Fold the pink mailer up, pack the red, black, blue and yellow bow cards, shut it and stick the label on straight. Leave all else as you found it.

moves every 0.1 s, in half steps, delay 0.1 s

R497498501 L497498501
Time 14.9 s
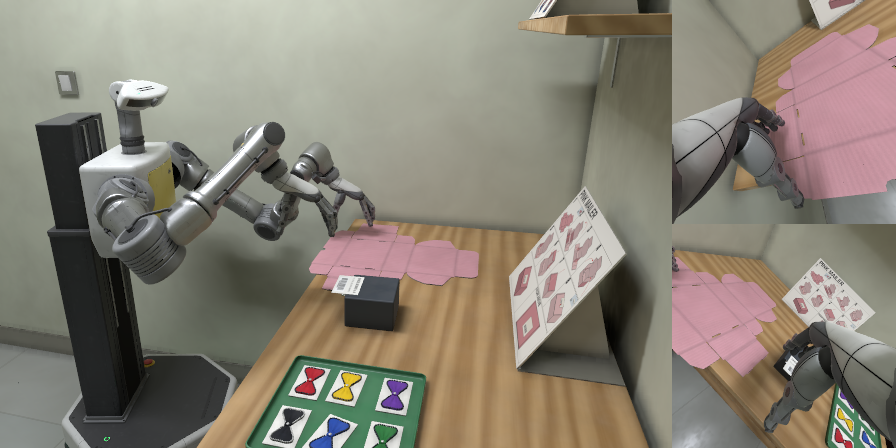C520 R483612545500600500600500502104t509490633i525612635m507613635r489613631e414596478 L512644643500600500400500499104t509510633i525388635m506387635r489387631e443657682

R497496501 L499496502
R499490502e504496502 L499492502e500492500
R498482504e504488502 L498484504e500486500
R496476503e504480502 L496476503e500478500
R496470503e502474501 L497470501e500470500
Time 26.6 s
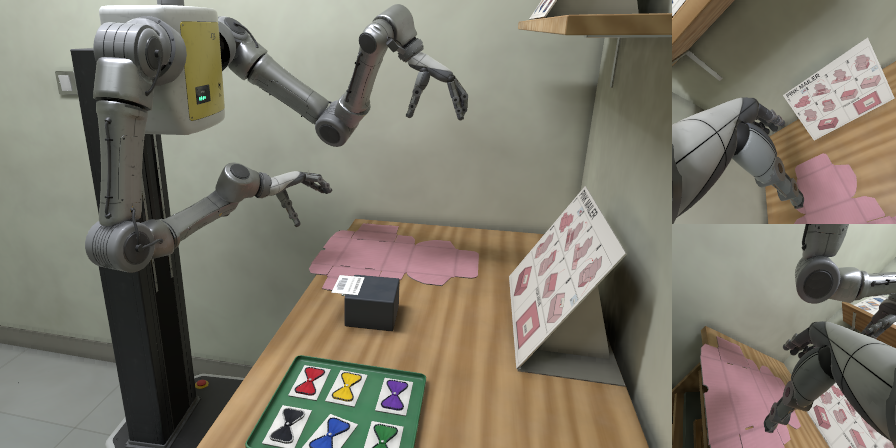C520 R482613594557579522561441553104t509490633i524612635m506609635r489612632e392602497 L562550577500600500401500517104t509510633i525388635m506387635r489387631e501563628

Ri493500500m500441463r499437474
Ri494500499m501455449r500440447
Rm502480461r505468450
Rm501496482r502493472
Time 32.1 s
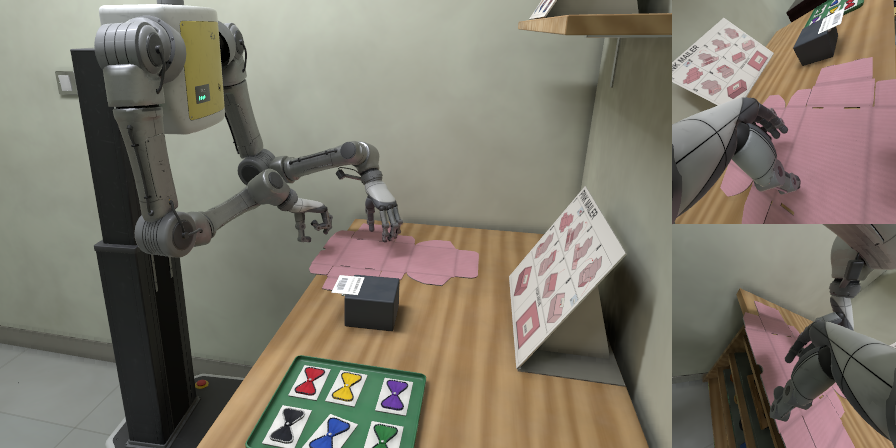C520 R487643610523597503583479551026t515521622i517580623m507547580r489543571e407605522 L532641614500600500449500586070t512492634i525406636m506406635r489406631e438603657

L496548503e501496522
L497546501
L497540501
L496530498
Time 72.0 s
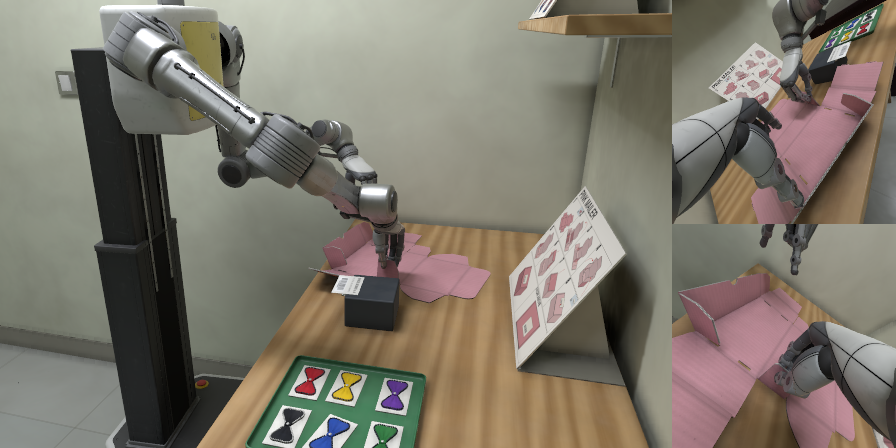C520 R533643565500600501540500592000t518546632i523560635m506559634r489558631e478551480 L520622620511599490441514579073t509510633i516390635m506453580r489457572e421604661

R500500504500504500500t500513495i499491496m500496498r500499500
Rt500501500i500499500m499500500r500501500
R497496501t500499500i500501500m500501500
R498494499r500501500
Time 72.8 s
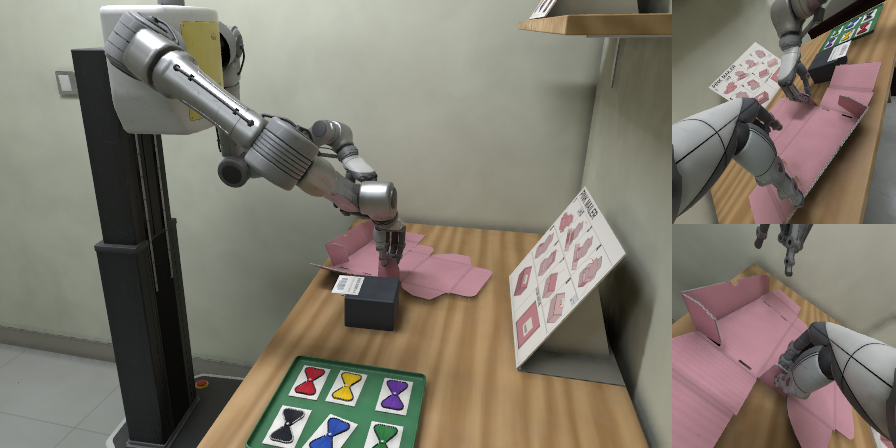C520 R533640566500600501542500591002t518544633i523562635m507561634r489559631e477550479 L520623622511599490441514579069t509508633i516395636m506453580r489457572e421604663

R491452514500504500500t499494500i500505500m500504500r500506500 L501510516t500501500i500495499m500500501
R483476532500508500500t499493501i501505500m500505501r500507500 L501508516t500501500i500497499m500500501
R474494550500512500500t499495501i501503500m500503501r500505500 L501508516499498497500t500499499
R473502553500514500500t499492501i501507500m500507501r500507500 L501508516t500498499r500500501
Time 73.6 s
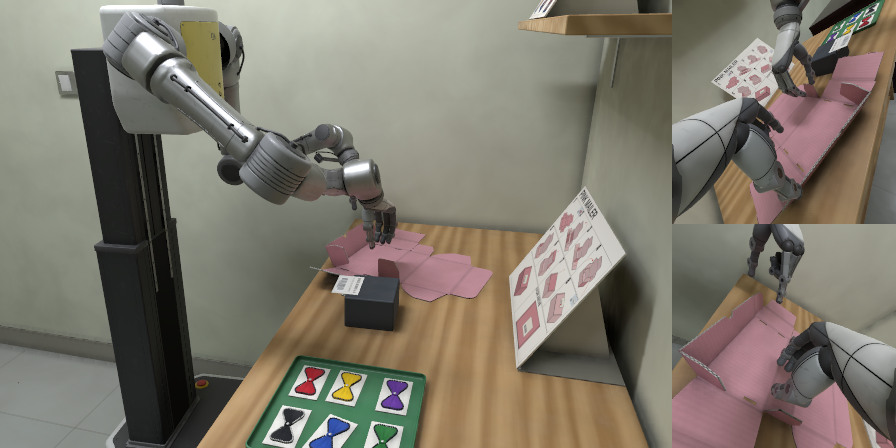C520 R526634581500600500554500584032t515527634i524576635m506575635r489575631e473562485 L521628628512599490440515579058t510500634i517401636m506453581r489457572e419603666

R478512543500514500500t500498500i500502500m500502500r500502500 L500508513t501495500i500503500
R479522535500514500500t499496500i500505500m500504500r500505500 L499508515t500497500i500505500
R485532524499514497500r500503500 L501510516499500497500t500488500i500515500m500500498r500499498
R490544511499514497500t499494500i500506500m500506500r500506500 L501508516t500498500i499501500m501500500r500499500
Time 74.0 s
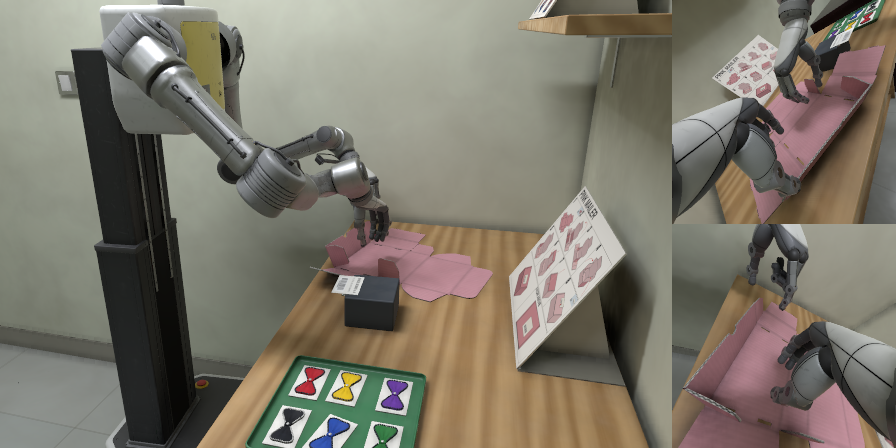C520 R522637589500600500562500578041t514523634i525581635m506579635r489580631e469571492 L522630632512599490440515578049t511494634i517406635m506453580r489457572e419602668

R494556504500512500500t499497500i500502500m500503500r500502500 L502508514t501498497i500500497
R497566501500512500500t499495500i500504500m500505500r500505500 L502508514500498500500t501499495i500500495m500500501r500500501e503500499
R498562499t499494500i500505500m500506500r500506500 L502510514t501497495i500503495e501500498
R498546499501504498500i500504500m500505500 L502510514t501496495i500504495e502500501
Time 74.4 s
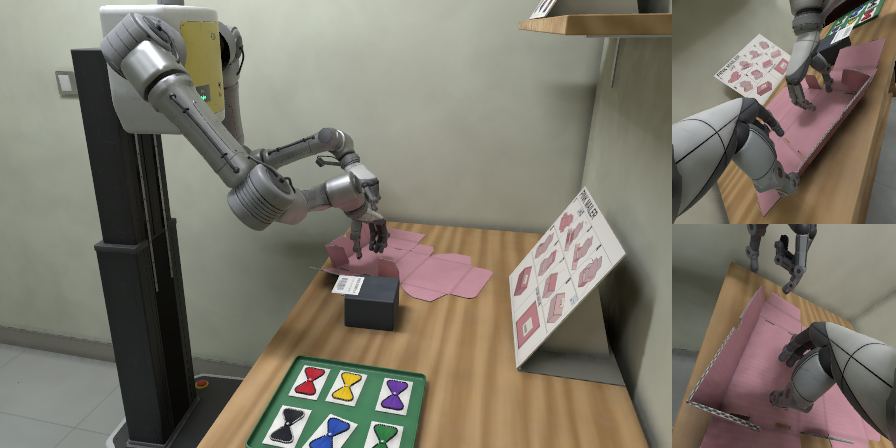C520 R521649591500600500569500572052t513517634i525586635m506585635r489585632e463579497 L523632635512599489439516578040t513488630i517411631m507453580r489456572e418602669

R497532496 L501510516t501496495i500504495
R497530496 L502512514t501496495i500504495
R495536496 L503518512t501497496i500504496
Rm500503501 L507524512498498499500i500504498
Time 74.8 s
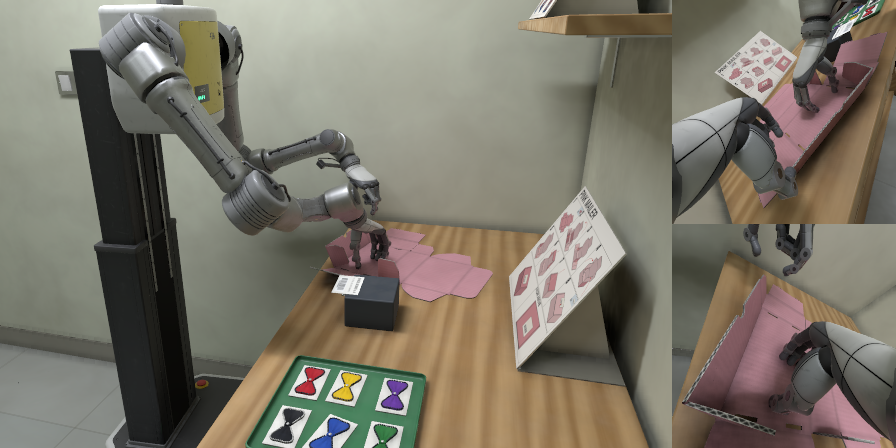C520 R522653591501600500569499572058t512512633i524587635m506586635r489589631e462580499 L523634638513599489439517578032t514483624i517416625m507453580r489456572e419601670

Rt500501501i501502501 L512546508t500498499
Ri501503501m500504501 L515578496t500498500
R494536493t500502501m501505501 L513576491t500498502i500502500
Ri501504501 L506542492t500495501i501507499m500500498r500500498
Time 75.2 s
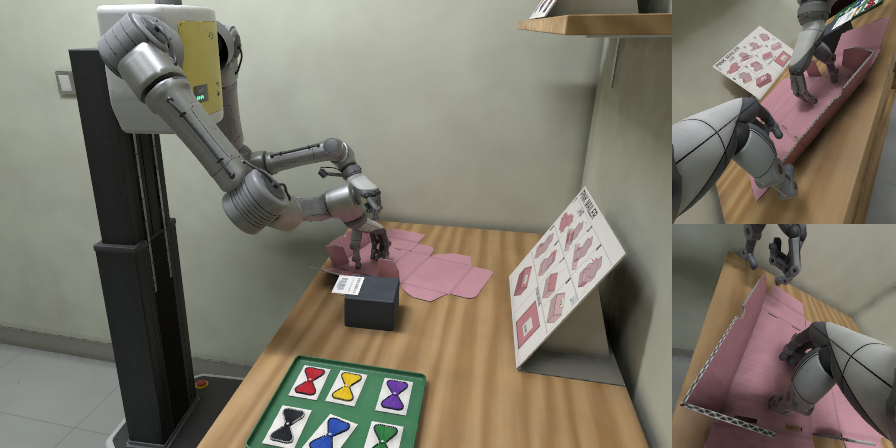C520 R522653591500600500569499572058t512512634i524586635m506586635r489589631e462580499 L525646639513598488438517577028t515481622i517420624m507453580r489456572e420602668

Rt500503501m501505501 Lt500500499i500499500m500500499r500501500
Ri501505501 L500500500t500500499i500498500m500500501
Rm500505502 Lm500500501r500500501
Rt500503501i502506501 L516500499502508496500i500499500e517500501
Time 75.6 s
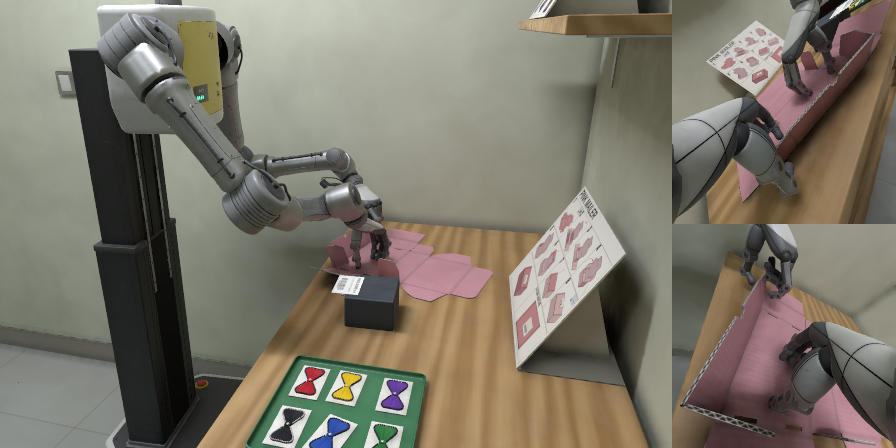C520 R522652591500600500570500572059t512512634i524586635m507588635r489589631e462580499 L525649638513598488438517577027t515479622i517420623m507453580r489457571e420602668

L541498493506522492500
Rt500503501i502506501 L551498486507530490500
Ri502506500 L539498483507530494500
L523498480507530499500
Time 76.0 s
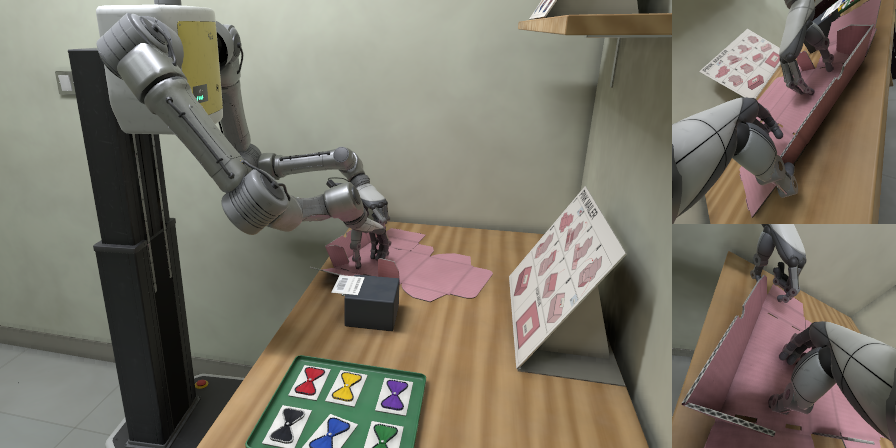C520 R522652591500600500570499572059t512513634i525587636m507588635r489589631e462580499 L533649636517598490452517586027t515479622i517420623m507453580r489456572e430600672

Ri501507500 L516496479507530499500
Rt501504500m499505501 L514496475504530500500t500498500
L510498474506528501500
L506500472506528501500i500502500
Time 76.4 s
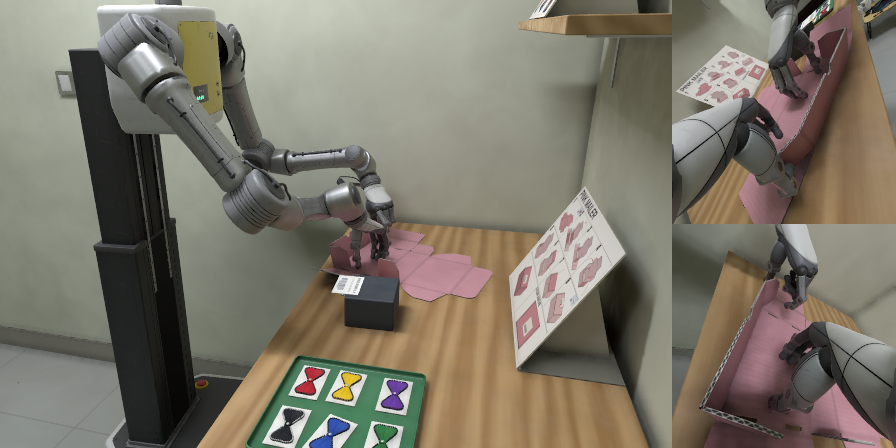C520 R522652591500600500569500572060t512513634i525588635m507588635r489589631e462580499 L536649632515598491471513595027t515480622i517420623m507453580r489456572e440598675

L505500471506530501500t500495499i500505499m500500498r500500498
L501500474505528503500t501491498i501508498m500500496r500500497
L497500474504524502500t501489498i502509497r500500497
L493500472504522502500t500501500i500497501m500500502r500500502e522496490
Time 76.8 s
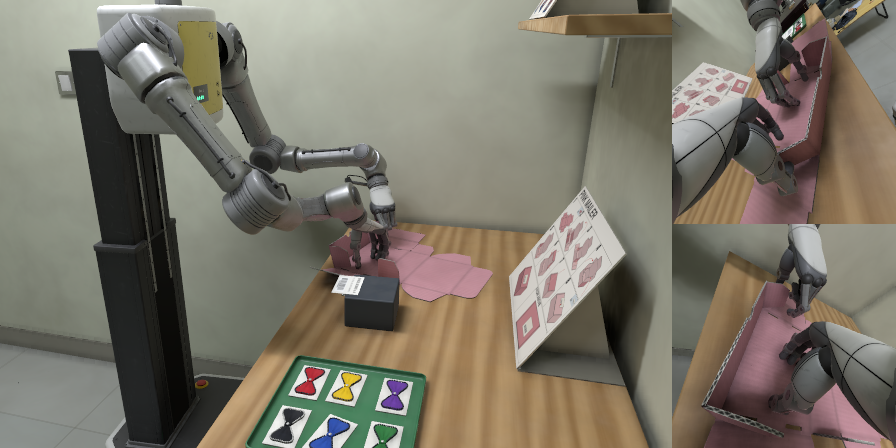C520 R522652591500600500569500572060t512513634i525589635m506589635r489589631e462580499 L536649626513599493490509599019t516475621i518427622m507453577r489456569e447596675

L491500472504522502500t499504501i499494502
L484502468505524503500i499495502
Rt501505501m500504502 L474506466506528505500t500501501
L462508467506532505500
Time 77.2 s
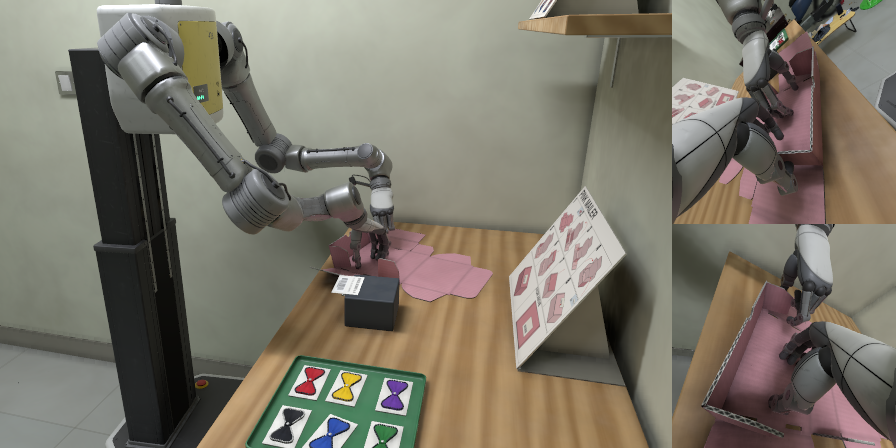C520 R522652591500600500569500572060t512513634i525589635m506589635r489589631e462580499 L533649620511599494507505600024t515478622i517423623m507453580r489456572e452595673

Rt501505500 L457512473505534504500t500499501
Ri500505500 L453516482505532504500t500498500
L455518492505528504500
L468514498503520504500t501497500
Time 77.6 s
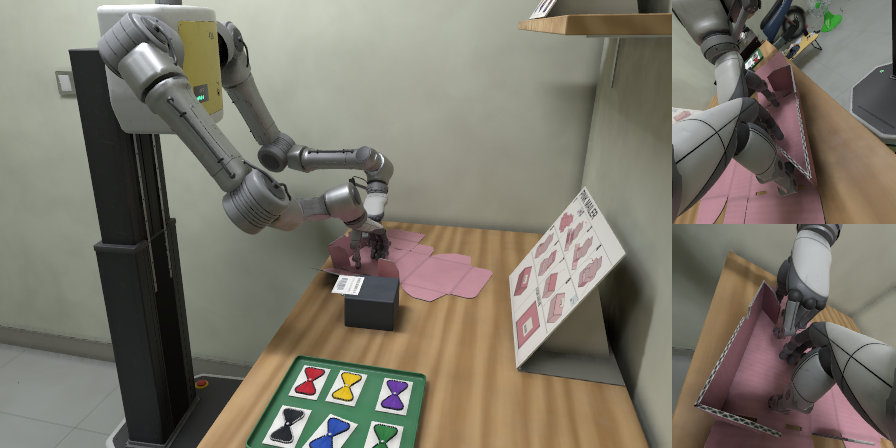C520 R522652591501600500569499572060t512513634i525589635m507588635r489589631e462580499 L524652615507600496529502596024t515478623i517423623m507453580r489456572e453594674

L485508499501510503500
L513496501499498502500
Ri500504501 L540482505499486502500
L558468518498476499500t500501499i500498500
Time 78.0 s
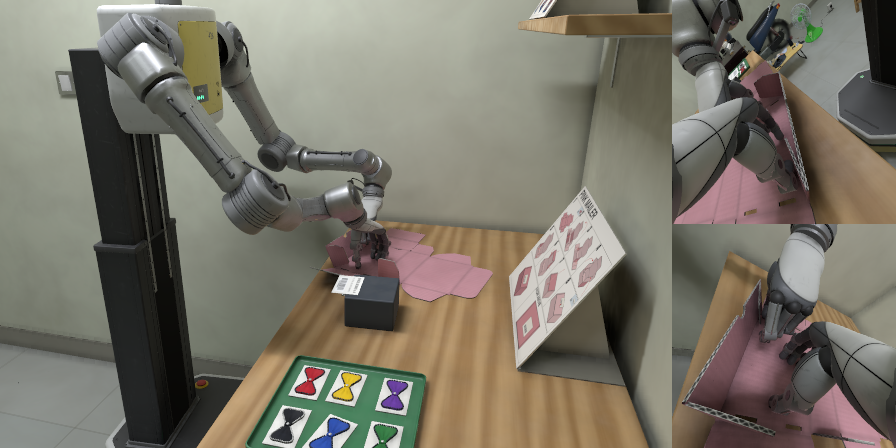C520 R522652591501600500569499572060t512513634i525589635m507589635r489589631e462580499 L522652615505600497534501594021t515475623i517423623m507453580r489456572e455593674

Rt501506501 L556458535498470499500t500502499
Ri500504500 L537442544497466501500t499503500i499498500e490498517
L511424538497466501500t499503500i499498500
L518424524497464501500
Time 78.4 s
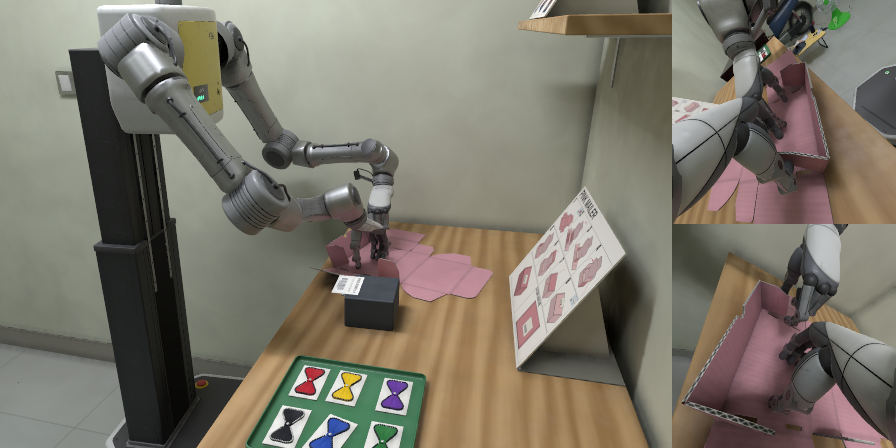C520 R522652591501600500569499572060t512513634i525588636m506588635r489589631e462580499 L532642622506600496513503599025t515477622i517421623m507453580r489456572e453593677

L558442509494464499500
L594472498491464500500
Rt501506500 L608502495491464500500
L610524496491464500500
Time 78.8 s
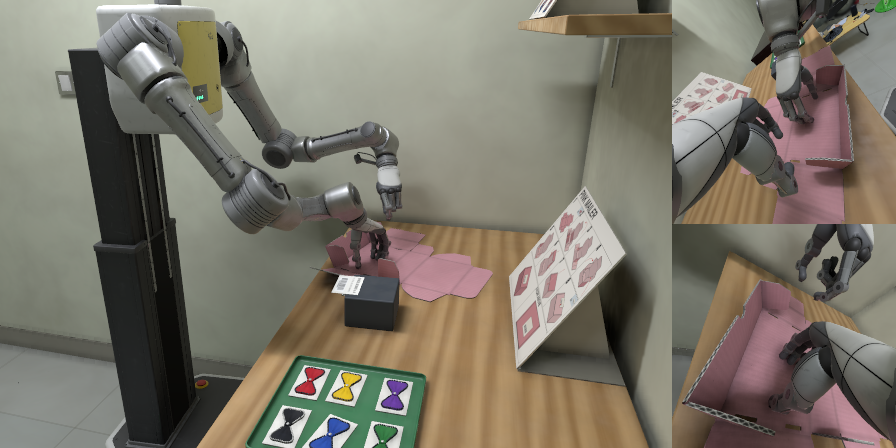C520 R522652591501600500569500572060t512513634i525589636m506589635r489589631e462580499 L544632624507600493487508599027t515479622i517419623m507453580r489456572e460591674

L606536499492464498500e551492447
L604544496492464498500
L599552487492464498500
Ri500503500 L577544487493470497500
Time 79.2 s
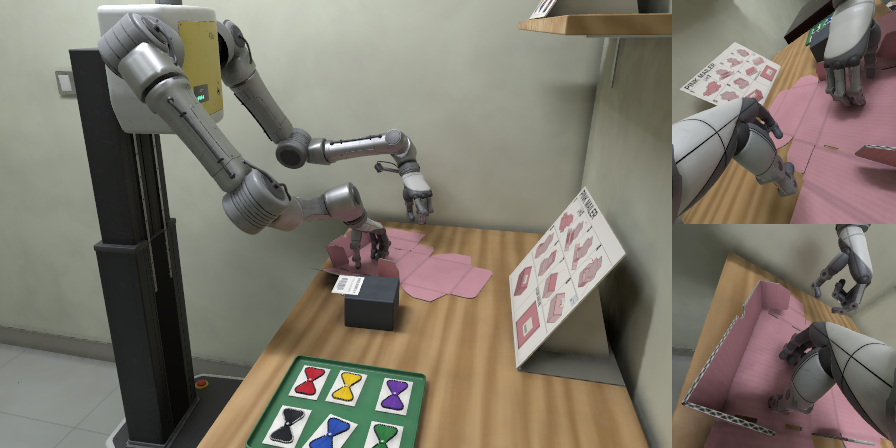C520 R522652591501600500569499572060t512513634i525589636m506589635r489589631e462580499 L566639623508599488463514592027t515479622i517419623m507453580r489456572e472588663

L537524491
Rt501507500 L510508498
hold
hold
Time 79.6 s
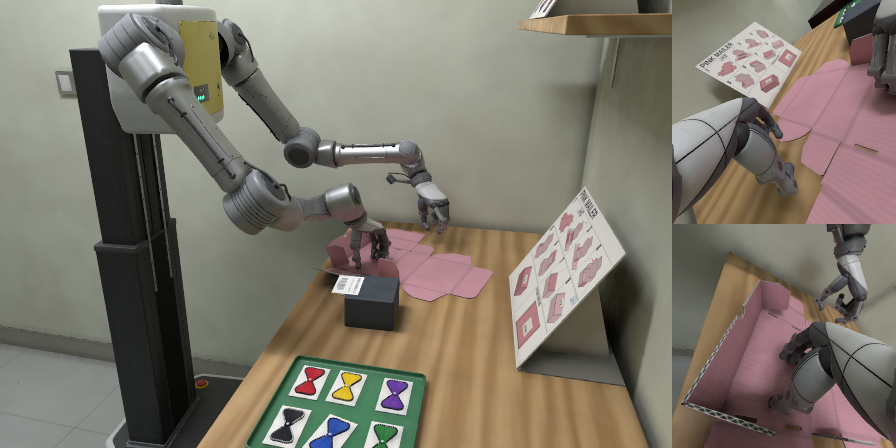C520 R522652591501600500569499572060t512513634i525589635m506588635r489589631e462580499 L573644621510599487454516587027t515479622i517419623m507453580r489456572e474588660

Ri499503500 L503522499
Rt501507500 L503542499
L501552498
L499548497
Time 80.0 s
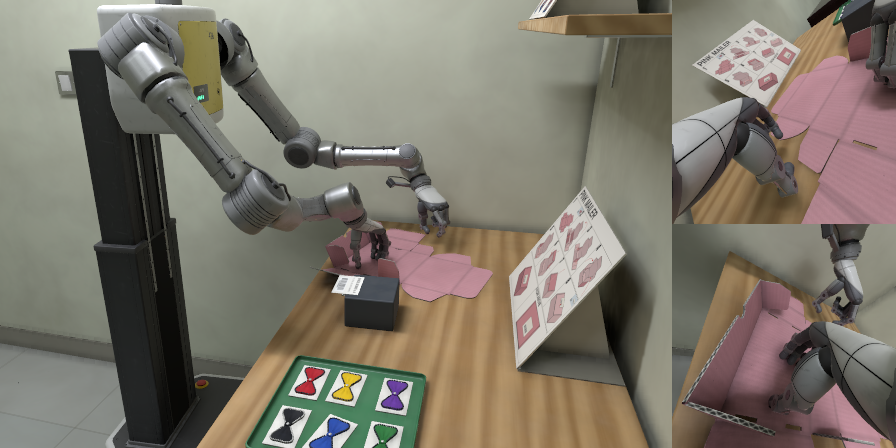C520 R522652591501600500569499572060t512513634i525589635m506589635r489589631e462580499 L573649621510599487454516587027t515479622i517419623m507453580r489456572e475587658

Ri500502500 L498536495
Rt501508500 L497522492
L495510491
L494504489
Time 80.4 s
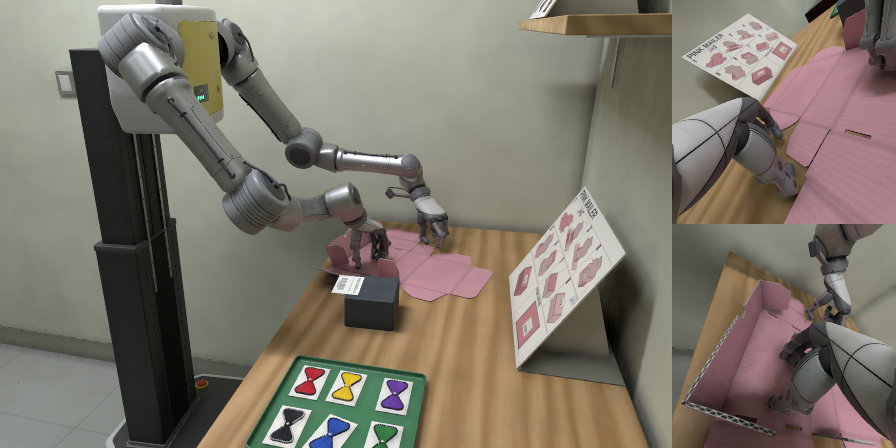C520 R522652591501600500569499572060t512513634i525589635m506588635r489589631e462580499 L573655620511599487454516587027t515479622i517419623m507453580r489456572e475588656

L493502486
Ri500501500 L492502485
L493496490
L494492493
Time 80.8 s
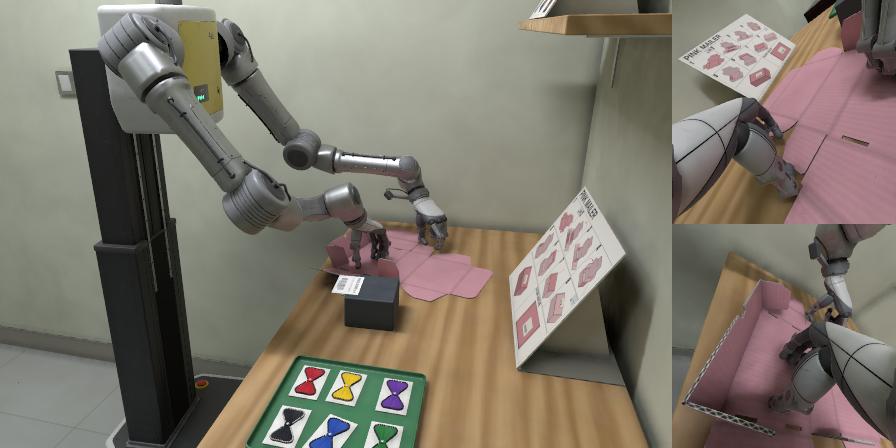C520 R522653591501600500569500572060t512512634i525589635m506588635r489589631e462580499 L572655618511599487455516588029t514481622i517419623m507453580r489456572e474588656

Ri500501501 L494486495497498501500t501497500
Rt502510501m500506503 L494484495495496502500t501496500
L494482495494494504500
L492482494492494503500t501495499
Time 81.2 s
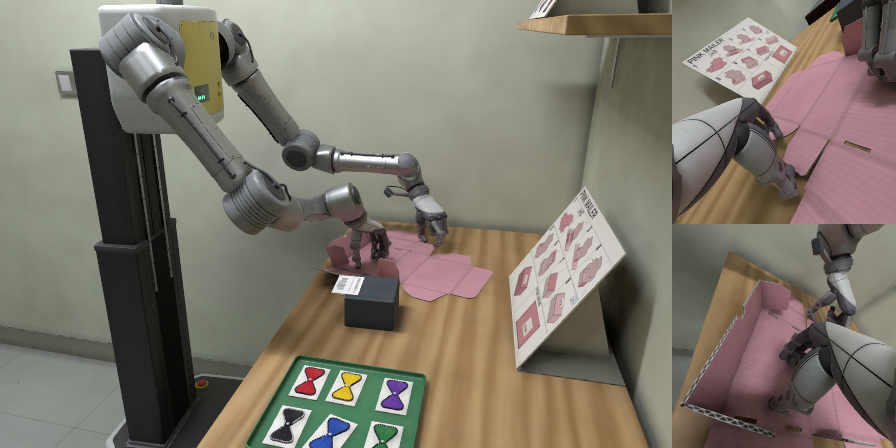C520 R522652591501600500569499572060t512512634i525588636m506588635r489589631e462580499 L571652618511598486454518587029t514482623i517419623m507453580r489456572e473589657

Rt502510500 L493482492492496503500t501495499
R494538493i500502500 L492484489492496503500t501494499
L493482488
Rm500506502 L492484489495496502500
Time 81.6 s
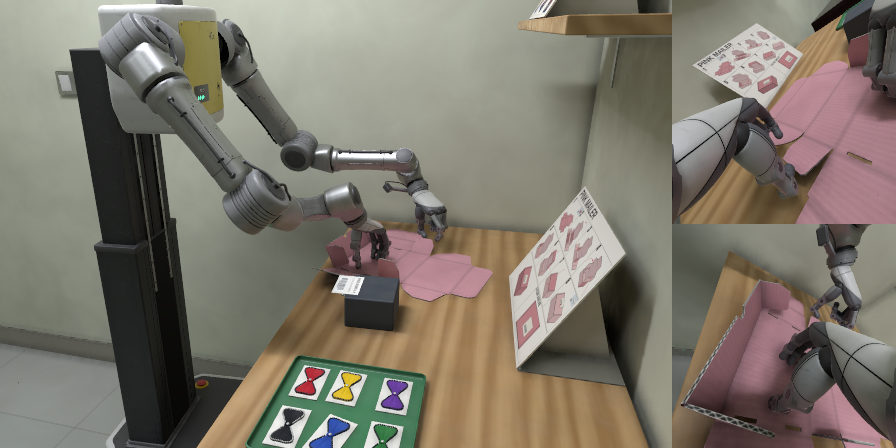C520 R522652591501600500569499572060t512513634i525589636m506588635r489589631e462580499 L571647617510598482452521585028t515480622i517419623m507453580r489456572e471590658

Rt502510499m500506502 L501490503t501495499
L510494516
L512496517
Lt500500501
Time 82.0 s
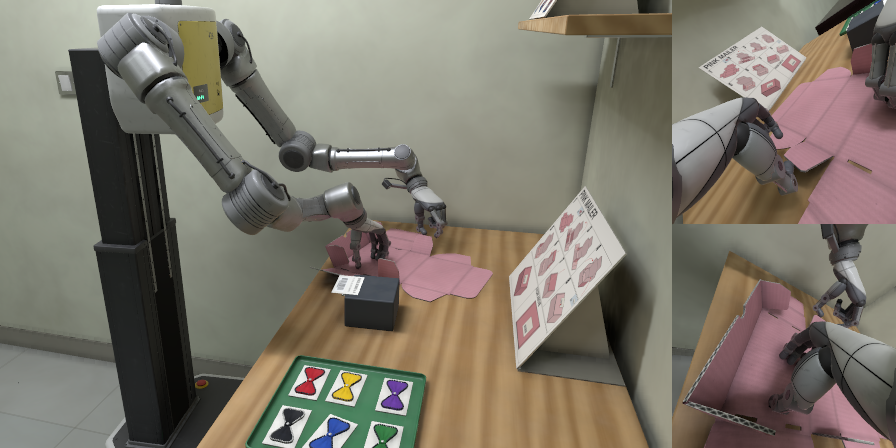C520 R522652591501600500569499572060t512513634i525589636m507589635r489589631e462580499 L571645617510597480451522584024t515476621i517419623m507453580r489456572e472589659

Ri500500501 Lt499503501
Rt502510500i500499500 L502502501
L504504502
L508520511t500501500
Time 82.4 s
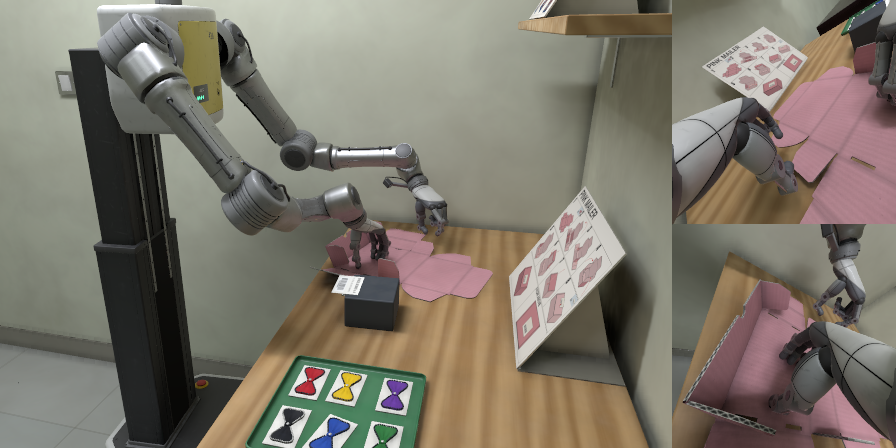C520 R522652591501600501569499572060t512513634i525589636m507589635r489589631e462580499 L571645618510597480451522584026t515478622i517419623m507453580r489456572e472589659

L512536517
L511544514
L507540503
Rt502511500i500499500 L497528488
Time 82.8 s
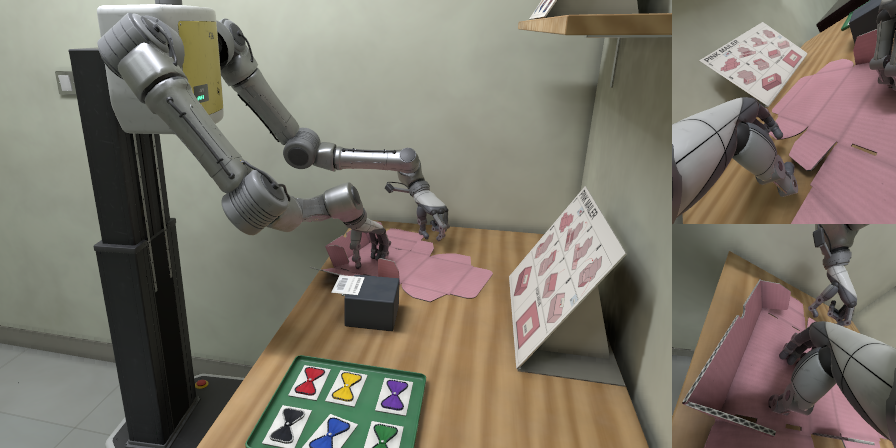C520 R522652591501600500569499572060t512513634i525589635m507588635r489589631e462580499 L573652620510597480450522584026t515479622i517419623m507453580r489456572e475587658

L490512475
L488490470
L491474472
L488468470498506504500
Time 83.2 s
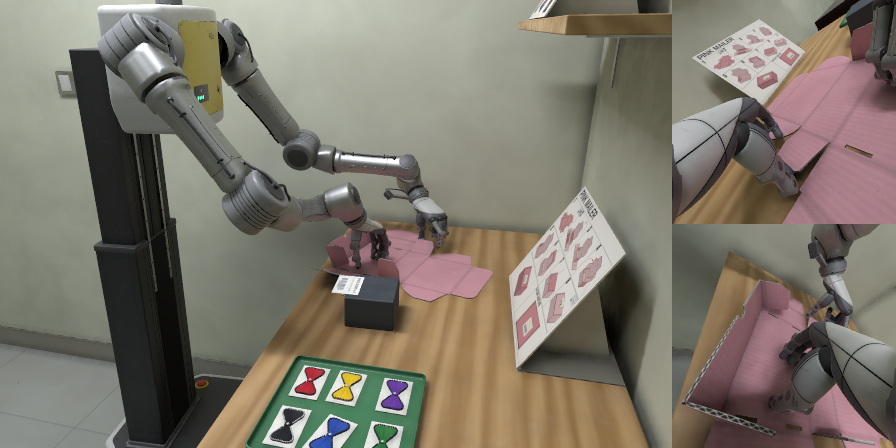C520 R522652591501600500569499572060t512513634i525589635m507589635r489589631e462580499 L571652616510597480451522584027t515479622i517419623m507453580r489456572e472589656

Ri500498500 L482470467497514507500
Rt502512500 L478474463496520509500
L477480460496522509500e517492488
L475488459496524509500e519492483
